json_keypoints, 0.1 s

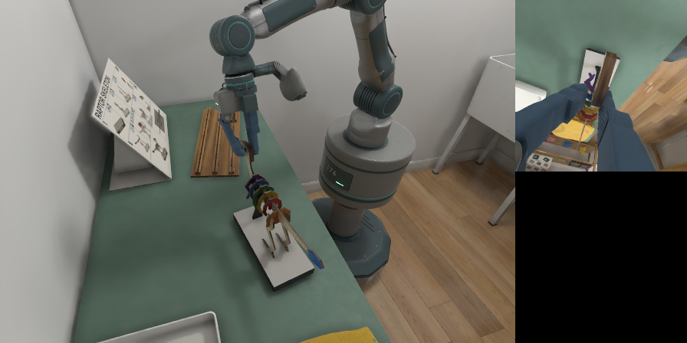R 618 68 228, 2 31 -95, -99 15 2, 21. Camera 923 532 649, -43 -61 -66, -82 57 0
{"arm": {"points": [614.8, 30.9, 342.1, 638.0, 64.6, 227.5, 597.5, 70.9, 228.4]}}

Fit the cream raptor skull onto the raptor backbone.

{"arm": {"points": [612.9, 31.4, 356.0, 636.1, 65.1, 241.4, 595.6, 71.3, 242.3]}}
